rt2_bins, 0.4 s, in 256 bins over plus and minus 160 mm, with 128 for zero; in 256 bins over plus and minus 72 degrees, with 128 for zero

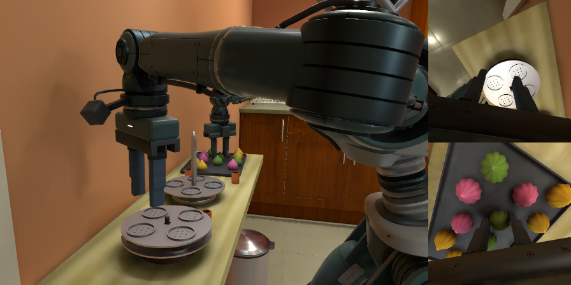R 459 -338 886, -1 0 -100, -70 -72 1, 35. L 408 358 1004, 2 0 -100, 82 -57 2, 46. Base. Camera 188 800 1188, 24 -95 -21, -97 -25 1

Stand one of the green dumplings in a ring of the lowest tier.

0 128 128 128 128 128 128 185 128 128 128 128 128 128 148 128 128 128
